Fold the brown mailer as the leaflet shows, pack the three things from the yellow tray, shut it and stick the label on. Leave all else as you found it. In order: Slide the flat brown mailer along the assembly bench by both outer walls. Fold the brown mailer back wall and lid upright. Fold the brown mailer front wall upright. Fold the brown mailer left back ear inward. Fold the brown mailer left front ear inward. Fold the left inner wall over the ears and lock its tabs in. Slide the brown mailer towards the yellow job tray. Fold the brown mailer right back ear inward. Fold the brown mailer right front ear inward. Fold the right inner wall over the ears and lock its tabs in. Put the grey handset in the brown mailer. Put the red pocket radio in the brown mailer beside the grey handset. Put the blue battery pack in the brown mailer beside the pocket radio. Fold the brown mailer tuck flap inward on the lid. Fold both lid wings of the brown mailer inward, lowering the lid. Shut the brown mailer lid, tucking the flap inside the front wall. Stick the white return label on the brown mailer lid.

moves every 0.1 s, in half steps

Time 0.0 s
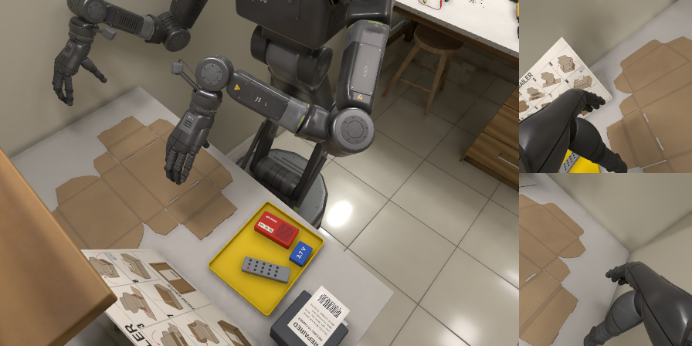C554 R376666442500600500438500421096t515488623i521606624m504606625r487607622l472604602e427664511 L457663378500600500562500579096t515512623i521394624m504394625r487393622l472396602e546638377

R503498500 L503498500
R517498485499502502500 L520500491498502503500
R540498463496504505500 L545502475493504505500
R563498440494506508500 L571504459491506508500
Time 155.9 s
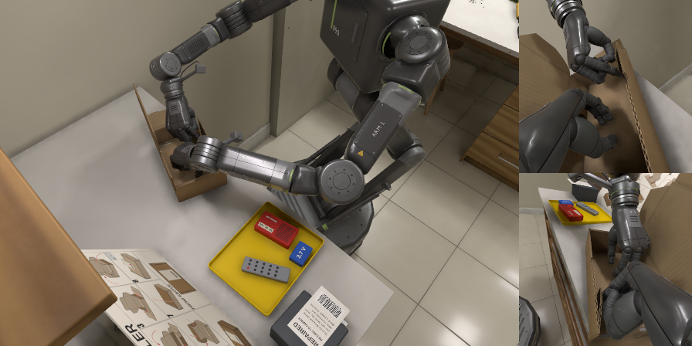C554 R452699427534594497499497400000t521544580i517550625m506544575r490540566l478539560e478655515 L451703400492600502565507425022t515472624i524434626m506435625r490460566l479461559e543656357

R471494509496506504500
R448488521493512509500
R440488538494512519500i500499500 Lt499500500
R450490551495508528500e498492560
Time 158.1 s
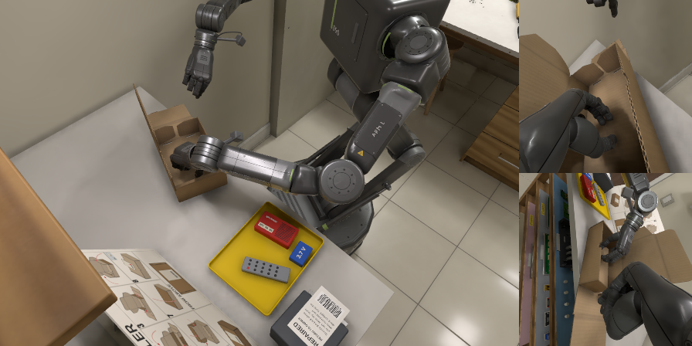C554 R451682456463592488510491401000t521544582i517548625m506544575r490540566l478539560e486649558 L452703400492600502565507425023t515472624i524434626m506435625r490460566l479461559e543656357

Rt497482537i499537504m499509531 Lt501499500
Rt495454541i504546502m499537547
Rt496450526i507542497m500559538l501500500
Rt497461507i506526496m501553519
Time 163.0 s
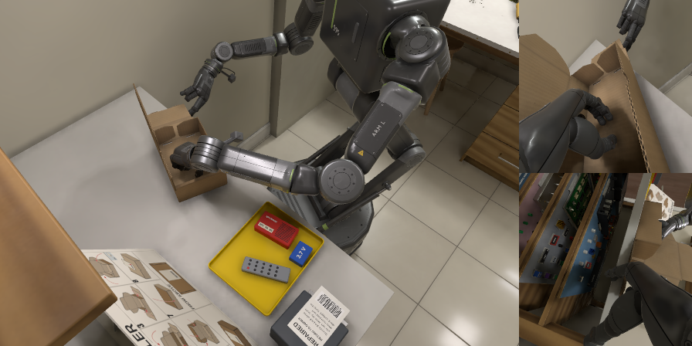C554 R432715481416550479524500403096t515488623i524606624m506607625r490540566l479539560e535691546 L451704400492600502565507425023t515472624i524434626m506435625r490460566l479461559e543656358

R486480497500496500500
R492462501498490500500e479492510
R488444503496484500500e466486516 Lt502500502
R488432497494478497500e456480517
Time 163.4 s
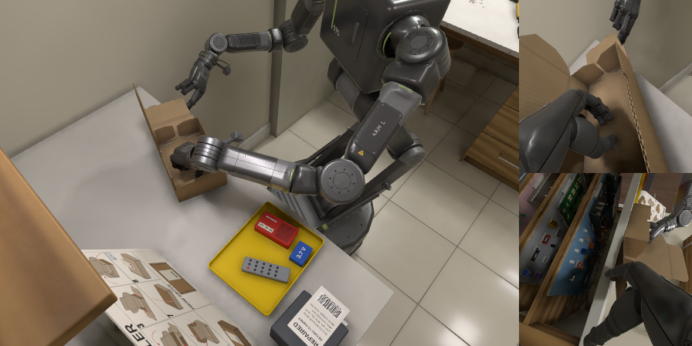C554 R430706481418550471533498405096t515488623i524606624m507607625r490540566l479539560e530690547 L452703400492600502565507425022t515472625i524434626m506435625r490460566l479461559e543656358

R489428487494474497500e448478515
R495426469492472497500m499500500
R501428456490470495500 Lt502501500
R506436444490468495500
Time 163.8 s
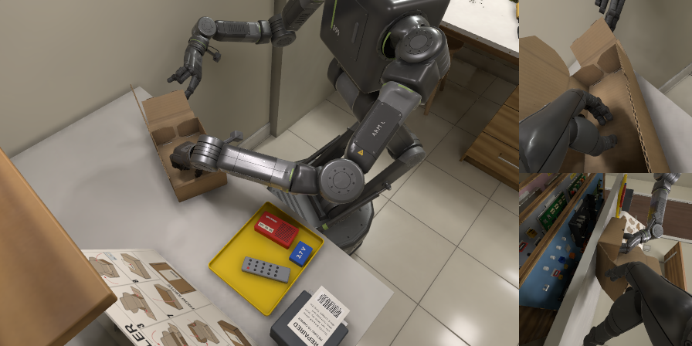C554 R430691474427549452551492414096t515488623i524606624m507606625r490540566l479539560e519685549 L451703400492600502565507425023t515472625i524434626m506435625r490460566l479461559e542656357

R508448443490470495500
R506470460494482497500 Lt502500500
R502490484m499501500 Lt502500500
hold
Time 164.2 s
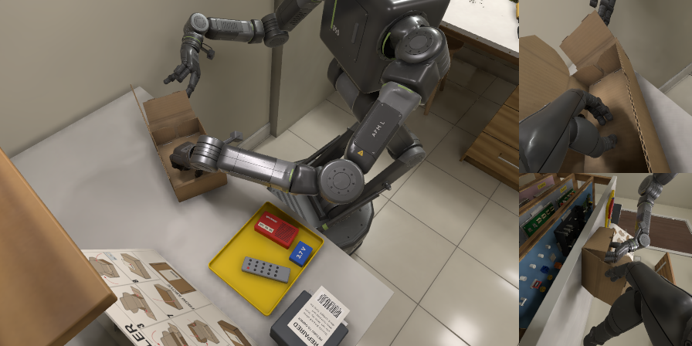C554 R432686467434549443560489421096t515488623i524606624m506606625r490540566l479539560e512683545 L451703400492600502565507425023t515472625i524434626m506435625r490460566l479461559e542656357

Lt502500500
R500500498t500502501i500497501m500498500
R507496491498510496500t500508501i500492501m500492500
R516490482499520494500t500511501i500489501m500489500
R520488478497526492500t500512501i500488500m500489500 Lt501500500
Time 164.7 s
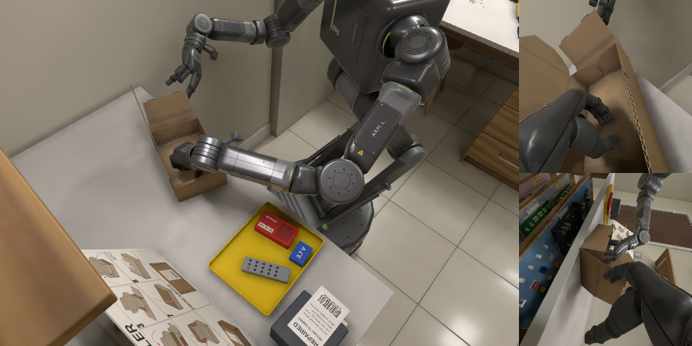C554 R433686466432549446556487418092t515493624i524600626m506600626r490540566l479539560e514685545 L451703400492600502565507425023t515472624i524434626m506435625r490460566l479461559e543656357

R520486478497526492500t500512500i500489500m500489500
R519490474491516489500t500512500i500489500m500488500
R516494467485506486500t500511500i500488500m500488500
R512498467481500486500t500504500i500499500m500498500
